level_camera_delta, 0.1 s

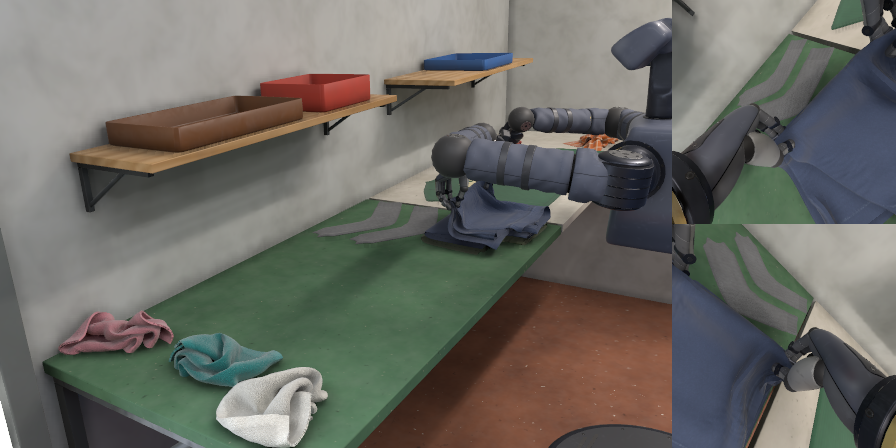R 428 534 1870, 5 100 -2, -86 6 50, 0, tips 25 46 121, 20 61 127, 6 54 125, -12 49 121, -28 51 109. L 304 534 1699, 4 100 -5, 69 -6 -72, 0, tips 22 -46 121, 21 -62 127, 4 -56 126, -12 -49 122, -28 -51 109. Base. Camera 647, -2 32 95, 100 5 0

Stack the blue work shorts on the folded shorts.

R490513507500500500500t497533479i499468485m499489494r500500500l500500500 L490512507500500500500t500467479i498532485m501513493r500500500l500500500 B500500500
